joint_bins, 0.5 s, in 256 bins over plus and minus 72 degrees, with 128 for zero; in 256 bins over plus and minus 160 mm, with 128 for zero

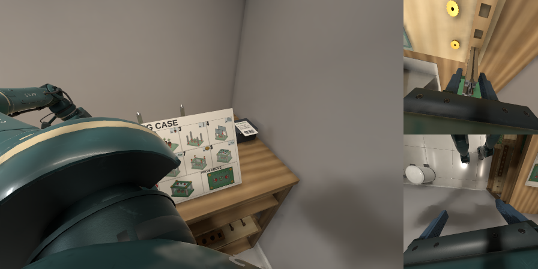R joints 131 39 -94 113 -52 97 -104, 329 -125 383, 0 0 -100, 0 100 0, 110. L joints 75 127 -105 62 -48 72 85, 31 740 127, 32 -11 -94, 32 95 -1, 39. Torso joints 479. Base. Head 53 38. Camera 81 69 539, 47 62 -62, 80 -61 0

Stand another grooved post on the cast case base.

128 128 128 128 128 128 128 255 128 128 128 128 128 128 128 0 128 128 128 128 128 128
